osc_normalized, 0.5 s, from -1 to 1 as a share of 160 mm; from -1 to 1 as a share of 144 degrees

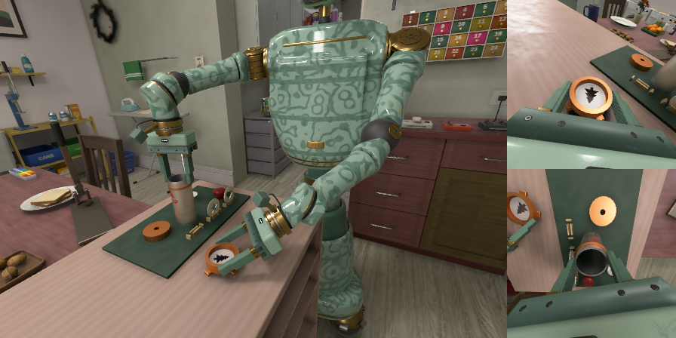R 525 -293 139, 0 0 -100, 12 -99 0, 56. L 628 -118 25, 52 -74 -42, -82 -57 0, 71. Base. Camera 960 111 379, -85 -37 -38, -38 92 -6

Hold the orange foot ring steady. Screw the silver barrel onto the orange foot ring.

[0.043, 0.083, 0.278, 0.001, -0.005, 0.052, 0.17, 0.000, 0.000, 0.000, 0.000, 0.000, 0.000, -0.11, 0.000, 0.000, 0.000]
